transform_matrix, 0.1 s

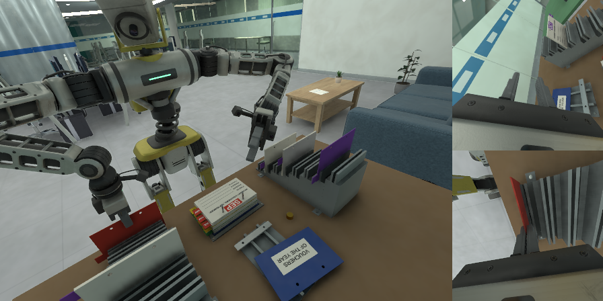R 302 -263 101, 0 0 -100, 100 0 0, 1. L 475 63 266, 56 -82 -11, -25 -4 -97, 34. Base. Camera 795 -216 544, -71 45 -54, 59 80 -11
right matrix: -0.001 1.000 -0.004 0.302 1.000 0.001 -0.004 -0.263 -0.004 -0.004 -1.000 0.101; gripper: 0.001
left matrix: -0.794 -0.247 0.555 0.475 -0.565 -0.038 -0.824 0.063 0.224 -0.968 -0.109 0.266; gripper: 0.034
base: 0.000 0.000 0.000

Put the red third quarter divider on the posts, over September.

right matrix: -0.001 1.000 -0.004 0.302 1.000 0.001 -0.001 -0.263 -0.001 -0.004 -1.000 0.108; gripper: 0.000
left matrix: -0.815 -0.135 0.564 0.456 -0.563 -0.044 -0.825 0.051 0.137 -0.990 -0.040 0.262
